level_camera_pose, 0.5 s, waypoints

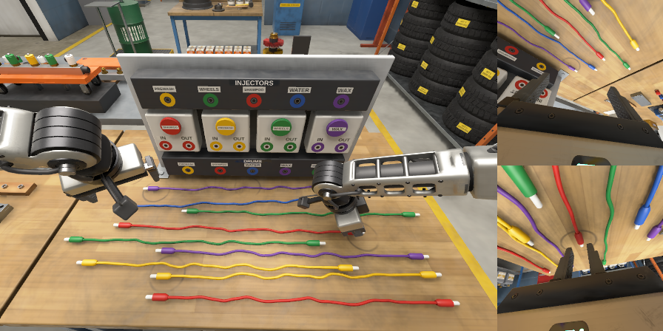R 270 509 280, 53 85 -2, 3 0 100, 26. L -253 353 285, -20 90 39, -89 0 -46, 110. Base. Head 0 46. Camera 553, 0 72 70, 100 0 0
R567627320553585498503500600026 L437588321480590539411500454110 B500500500 E500500

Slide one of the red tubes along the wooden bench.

R567635320553585499503500600026
